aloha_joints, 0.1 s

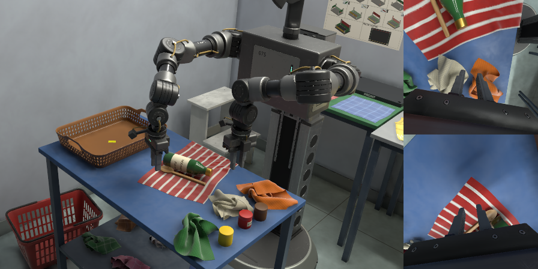R joints 95 5 -114 59 -72 17 -15, 633 -121 70, 0 0 -100, -34 -94 0, 26. L joints 104 15 -110 113 -69 7 79, 457 110 109, -1 0 -100, -96 29 0, 26. Torso joints 705. Base. Camera 1591 918 947, -67 -58 -47, -68 73 7
[1.821, 0.266, -1.928, 1.973, -1.210, 0.116, 1.384, 0.24, 1.662, 0.083, -1.990, 1.025, -1.259, 0.294, -0.258, 0.24, 0.705, 0.000, 0.000, 0.000]

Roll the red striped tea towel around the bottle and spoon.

[1.789, 0.236, -1.936, 1.858, -1.208, 0.115, 1.414, 0.24, 1.645, 0.078, -1.984, 0.982, -1.265, 0.291, -0.127, 0.24, 0.706, 0.000, 0.000, 0.000]
